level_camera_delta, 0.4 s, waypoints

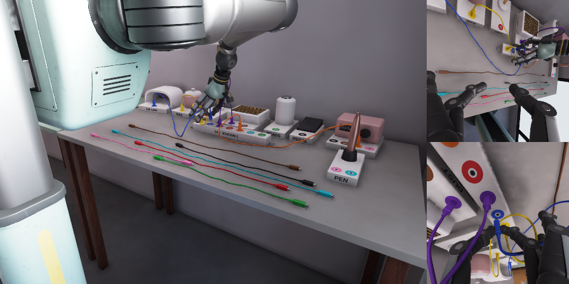R -11 320 1061, -24 93 28, -79 -2 -61, 4, tips 0 -12 143, 23 78 145, 0 10 146, -23 81 144. L -276 157 1055, 56 83 2, 73 -48 -48, 40, tips 0 29 145, 23 -103 129, 0 -28 147, -23 -102 129. Base. Camera 1180, 0 39 92, 100 1 0

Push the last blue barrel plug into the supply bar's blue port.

R499510501492496507496t500537473i500500500m500449451r500500500 L500500500500500500499t500500500i500500500m500500500r500500500 B500500500
